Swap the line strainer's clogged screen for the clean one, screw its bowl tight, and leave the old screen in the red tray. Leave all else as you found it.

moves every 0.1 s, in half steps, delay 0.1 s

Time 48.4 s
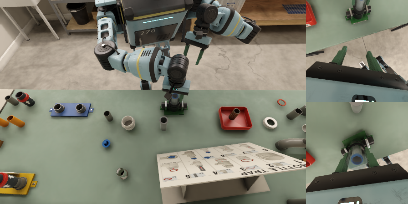C558 R516665357500600500406500534048e444618385 L538648401477590462414500551060e614637442

R500502500500618500500
R500502500500616500500
R500502500500616500500
R500502500500616500500
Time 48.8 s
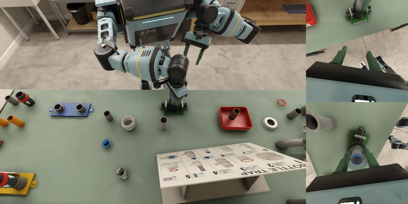C558 R516665357500600500477500597048e444618385 L538648401477590462414500551060e614637442

R500502500500616500500
R500502500500616500500
R500502500500616500500
R500502500500616500500
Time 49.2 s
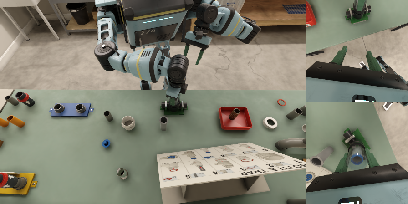C558 R516665357500600500551500586048e444619385 L538648401477590462414500551060e614637442

R499504502500616500500
R499504502500616500500
R499504502500616500500
R500504500500616500500
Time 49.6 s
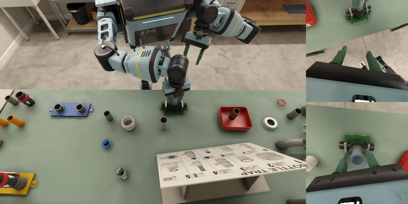C558 R516665357501600500600499505048e444619385 L538648401477590462414500551060e614637442

R500504500502616501500
R500504500500616500500
R499504502500616500500e501496498
R500504500500616500500
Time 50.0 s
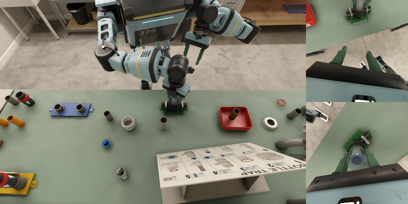C558 R516665357500600500575500434048e444620385 L538648401477590462414500551060e614637442

R500504500500616500500
R500504500500608500511
R500504500500568500500
hold
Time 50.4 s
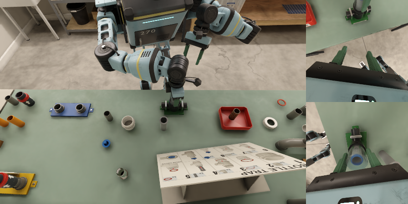C558 R516666357500600500505500400059e444619385 L538648401477590462414500551060e614637442

hold
R500498500500492500500
R500500500500452500500
R500500500500410500500
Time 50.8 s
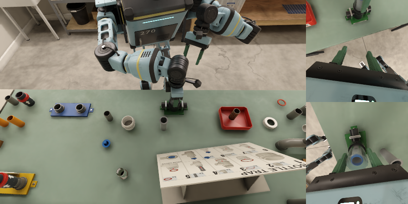C558 R516666357500600500515500401059e444619385 L538648401477590462414500551060e614637442

R500500500500392500500
R500500500500388500500
R500500500500386500500
R500500500500386500500
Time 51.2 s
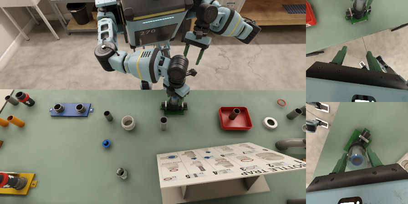C558 R516666357500600500577500437059e444619385 L538648401477590462414500551060e614637442

R500500500500388500500
R500500500500388500500
R500498500500388500500
R500498500500386500500
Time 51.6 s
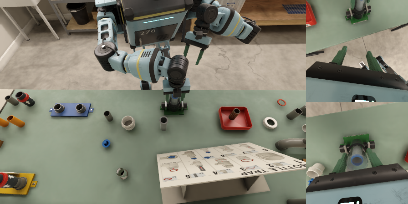C558 R516666357500600500599500516059e444619385 L538648401477590462414500551060e614637442

R500500500500386500500
R500500500500388500500
R500500500500388500500
R500500500500386500500
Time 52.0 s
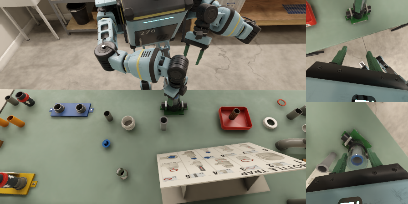C558 R516666357500600500552500585059e444619385 L538648401477590462414500551060e614637442

R500500500500386500500
R500500500500388500500
R500500500500388500500
R500500500500388500500
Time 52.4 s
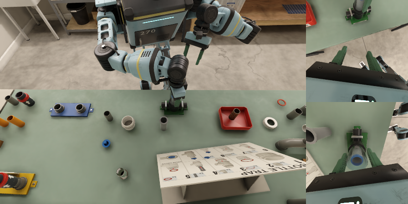C558 R516666357500600500470500595059e444619385 L538648401477590462414500551060e614637442

R500500500500386500500
R500500500500386500500
R500498500502394501478
R500498500502436501500
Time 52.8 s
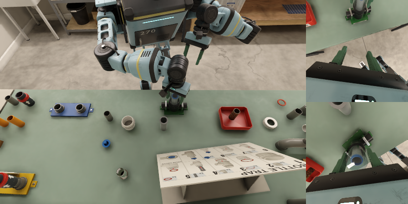C558 R516666357500600500405500531055e444619385 L538648401477590462414500551060e614637442

R502500501500478500500
hold
R500500500500508500500
R500500500500548500500
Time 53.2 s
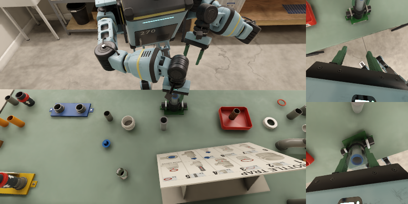C558 R516666357500600500403500523048e444619385 L538648401477590462414500551060e614637442

R500500500500590500500
R500500500500610500500
R500500500500612500500
R500500500500612500500
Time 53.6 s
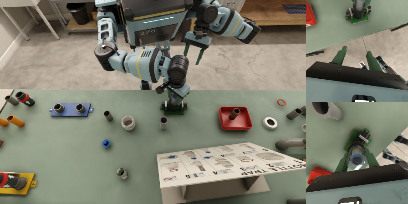C558 R516666357500600501437500578048e444619385 L538648401477590462414500551060e614637442

R500500500500612500500
R500500500500614500500
R500500500500614500500e500494500
R500500500499614502500
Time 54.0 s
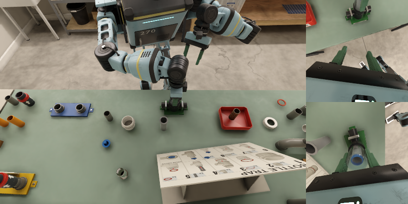C558 R516666357501600501517499598048e444619385 L538648401477590462414500551060e614637442

R500500500499612502500
R500500500500612500500
R500500500500614500500
R500500500499614502500
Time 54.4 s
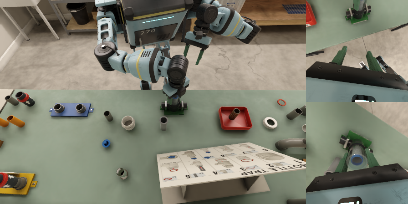C558 R516666357501600500586499552048e444619385 L538648401477590462414500551060e614637442

R500500500502614501500
R500500500502614501500
R500500500502612501500
R500500500502612501500
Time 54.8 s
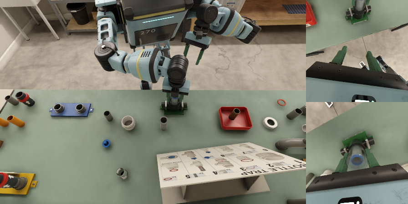C558 R516666357501600500595499469048e444619385 L538648401477590462414500551060e614637442

R500500500502614501500
R500500500502614501500
R500500500502612501500
R500500500502606501511
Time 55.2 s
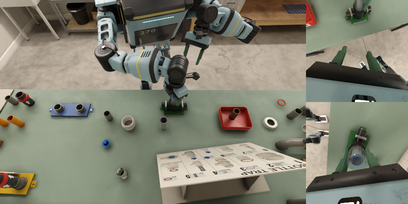C558 R516666357500600500539500408048e444620385 L538648401477590462414500551060e614637442

R500500500502566501500
R500500500500522500500
hold
hold
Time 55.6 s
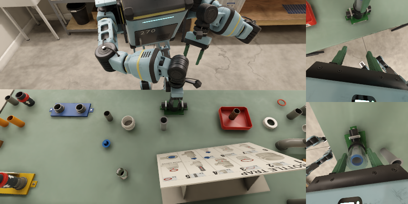C558 R516666357500600500500500400059e444620385 L538648401477590462414500551060e614637442

R500500500502500501500
hold
hold
hold
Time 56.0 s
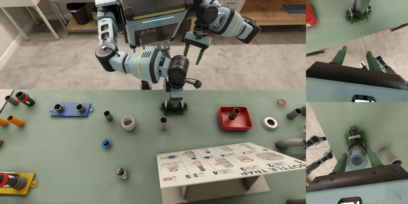C558 R516666357500600500500500400059e445620385 L538648401477590462414500551060e614637442

R500500500500452500500
R500500500501404498500
R500500500501390498500
R500500500500388500500
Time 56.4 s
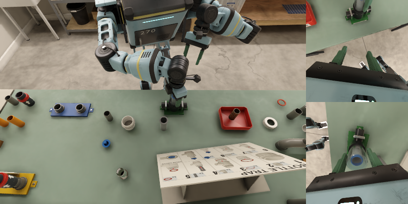C558 R516666357500600501544501410059e445620385 L538648401477590462414500551060e614637442

R500500500500388500500
R500500500500388500500
R500500500498386499500
R500500500500386500500
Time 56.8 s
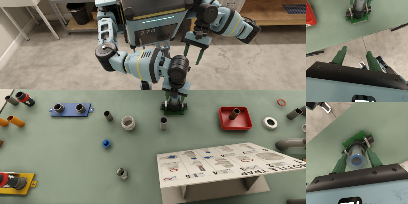C558 R516666357500600500597500474059e445620385 L538648401477590462414500551060e614637442

R500500500500388500500
R500500500500388500500
R500500500500388500500
R500500500500386500500
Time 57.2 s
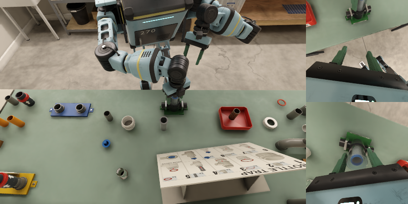C558 R516666357500600500583500556059e445619385 L538648401477590462414500551060e614637442

R500500500500386500500
R500500500500388500500
R500500500501388498500
R499500502502388501500
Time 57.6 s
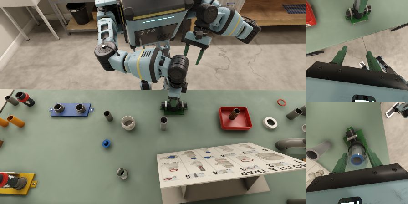C558 R517666357500600500512500599059e444619385 L538648401477590462414500551060e614637442

R499500502500386500500
R500500500500386500500
R498500499500386500500
R500500500500388500500
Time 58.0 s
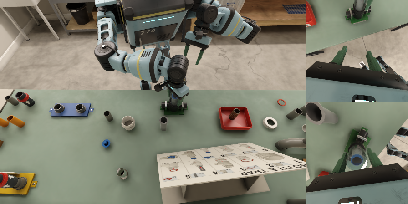C558 R516666357500600500433500574059e444619385 L538648401477590462414500551060e614637442

R500500500500388500500
R500500500500388500500
R500500500500392500478
R500500500500430500500
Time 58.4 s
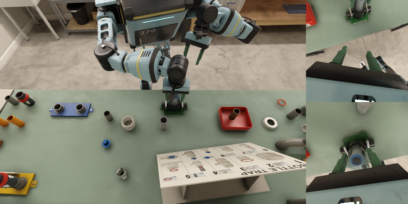C558 R516666357500600500401500489059e444619385 L538648401477590462414500551060e614637442

R500500500502474501500
hold
R502500501500500500500
hold
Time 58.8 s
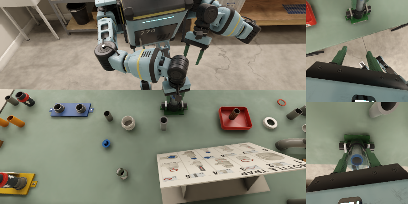C558 R516666357500600501403500477048e444619385 L538648401477590462414500551060e614637442

R500500500
hold
R500500500500506500500
R500500500500542500500
R500500500500586500500
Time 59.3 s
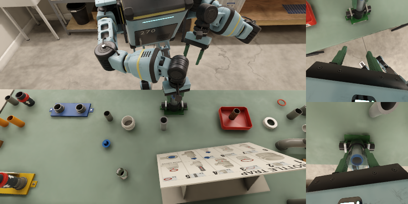C558 R516666357500600501402500479048e444619385 L538648401477590462414500551060e614637442

R500500500500608500500
R500500500500612500500
R500500500499612502500
R500500500499614502500
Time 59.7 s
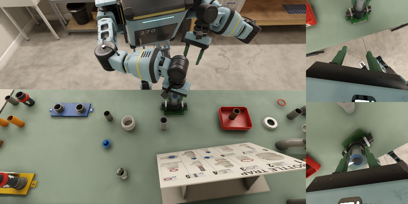C558 R516666357500600501419500559048e444619385 L538648401477590462414500551060e614637442

R500500500499614502500e500494500
R500500500499612502500
R500500500499614502500
R500500500499614502500
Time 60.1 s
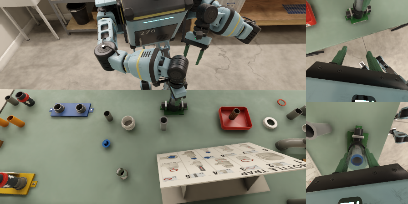C558 R517666357501600500492500600048e444619385 L538648401477590462414500551060e614637442

R500500500499612502500
R499500502501612503500
R499500502501614503500
R499500502502612501500
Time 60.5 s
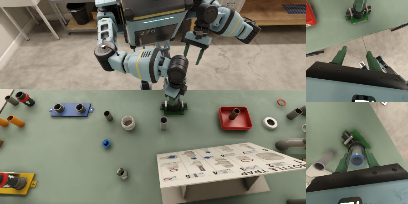C558 R517666357501600500570499571048e444619385 L538648401477590462414500551060e614637442

R499500502502612501500
R499500502502614501500
R499500502502614501500
R499500502502612501500
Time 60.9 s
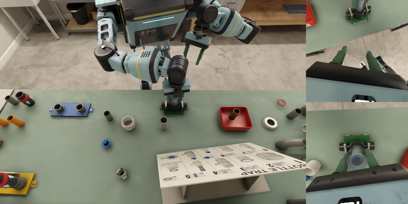C558 R516666357501600500600499504048e444620385 L538648401477590462414500551060e614637442

R499500502502612501500
R501500503502612501500
R501500503503614499500
R502500501501614498500e500498500
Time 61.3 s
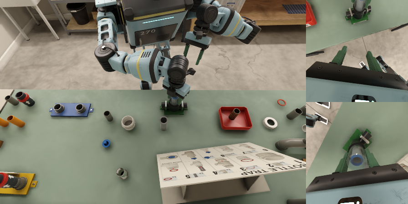C558 R516666357500600500570500428048e444620385 L538648401477590462414500551060e614637442

R502500501501610498511
R502500501501574498500
R500500500501530498500
hold
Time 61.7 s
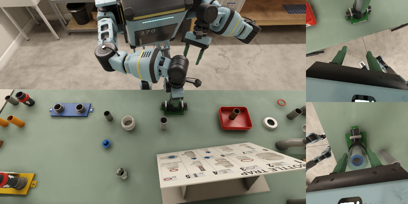C558 R517666357500600500503500400059e444620385 L538648401477590462414500551060e614637442

R500500500500500500500
hold
hold
hold
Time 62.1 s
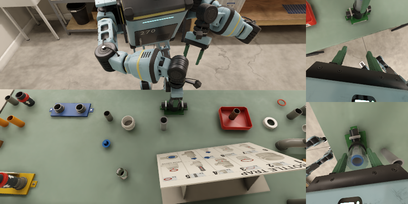C558 R517666357500600500500500400059e444620385 L538648401477590462414500551060e614637442

R498500499500452500500
R498500499500404500500
R500500500500388500500
R500500500500388500500
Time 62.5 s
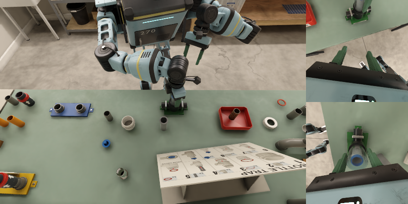C558 R516666357500600500534500406059e444620385 L538648401477590462414500551060e614637442

R500500500500388500500
R500500500500388500500
R500500500500386500500
R500500500500386500500
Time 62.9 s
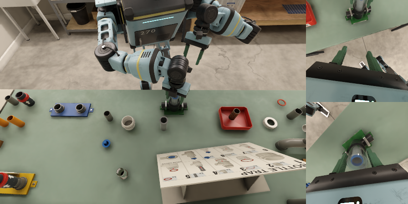C558 R516666357500600500597500474059e444620385 L538648401477590462414500551060e614637442

R500500500500388500500
R500500500500388500500
R500500500500386500500
R500500500500386500500
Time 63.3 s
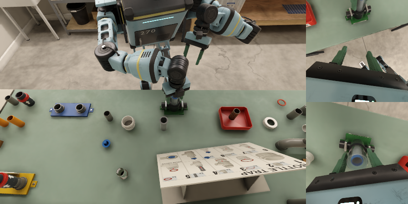C558 R516666357500600500589500546059e444619385 L538648401477590462414500551060e614637442

R500500500500388500500
R500500500500388500500
R500500500501386498500
R500500500501386498500
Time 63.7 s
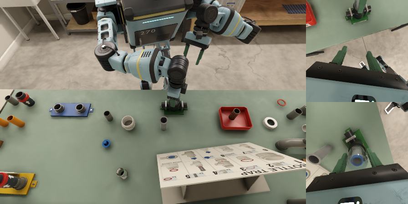C558 R516666357500600500523500597059e444619385 L538648401477590462414500551060e614637442

R500500500500388500500
R500500500500388500500
R502500501500386500500
R500500500500388500500
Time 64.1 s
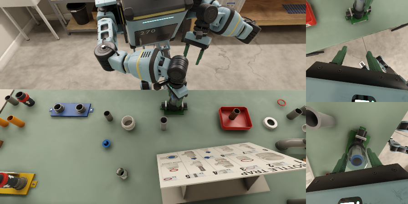C558 R516666357500600500441500581059e444619385 L538648401477590462414500551060e614637442

R500500500500388500500
R500500500500388500500
R500500500500392500478
R500500500500428500500
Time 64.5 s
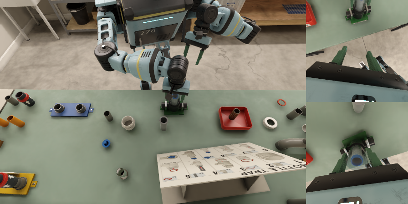C558 R516666357500600500400500509059e444619385 L538648401477590462414500551060e614637442

hold
R500500500500496500500
R500500500500506500500
R500500500500544500500
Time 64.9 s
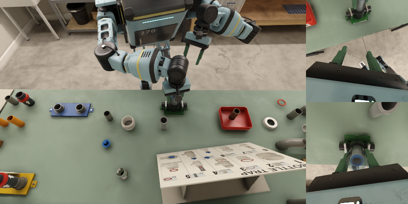C558 R516666357500600500403500477048e444619385 L538648401477590462414500551060e614637442

R500500500500590500500
R500500500500612500500
R500500500500616500500
R500500500500616500500
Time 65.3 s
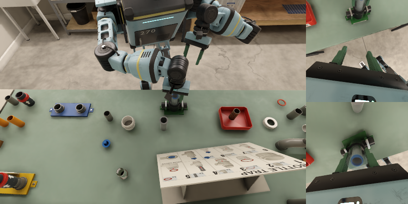C558 R516666357500600500405500533048e444619385 L538648401477590462414500551060e614637442

R500500500500618500500e500494500
R500500500500618500500
R500500500500616500500
R500500500500616500500
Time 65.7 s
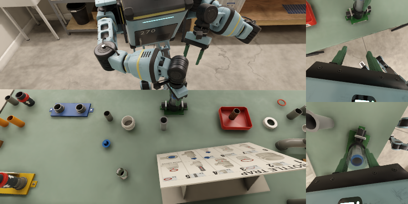C558 R516666357500600500476500597048e444619385 L538648401477590462414500551060e614637442

R500500500500618500500
R500500500500616500500
R499498502500616500500
R499498502500618500500
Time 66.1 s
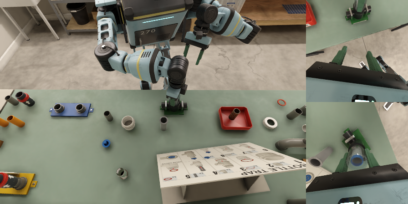C558 R516666357500600500550500586048e444619385 L538648401477590462414500551060e614637442

R499498502502616501500
R499498502500616500500
R499498502500618500500
R499498502500618500500
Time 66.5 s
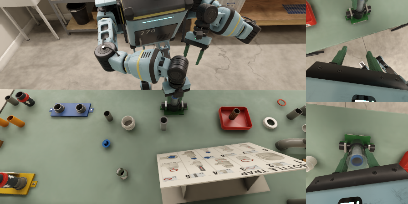C558 R516667357500600500600500505048e444620385 L538648401477590462414500551060e614637442

R499498502500616500500
R500498500500608500500
R502498501500600500500e500494500
R502498501500588500500
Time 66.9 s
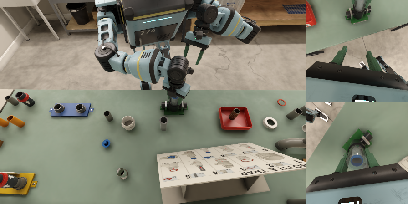C558 R516667357500600500571500429048e444620385 L538648401477590462414500551060e614637442

R500498500500576500500
R500498500500560500500
R500498500500544500500
R500498500500526500500
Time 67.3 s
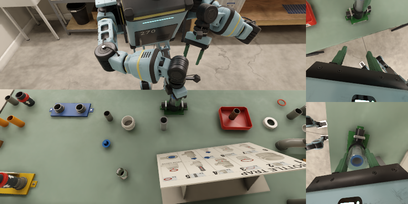C558 R516667357500600500530500404048e444620385 L538648401477590462414500551060e614637442

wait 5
R498498499
hold
hold
R498498499500506500518
hold
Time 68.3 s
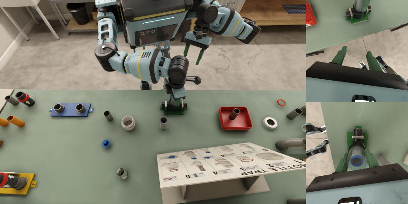C558 R516667357500600500524500403050e444620385 L538648401477590462414500551060e614637442

hold
hold
R499486502500502500507
R499454502
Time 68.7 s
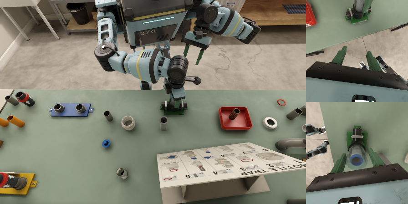C558 R516666357500600500522500402066e444620385 L538648401477590462414500551060e614637442

R496426500498500499508
R487410502495496497500
R468420502488492493503
R444452504479488488500
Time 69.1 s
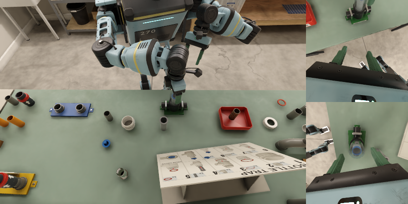C558 R515652357501600498523498403081e443612385 L538648401477590462414500551060e614637442

R428480504475484483500
R423488505474482482500
R424488506471482483505
R426488507471482483500
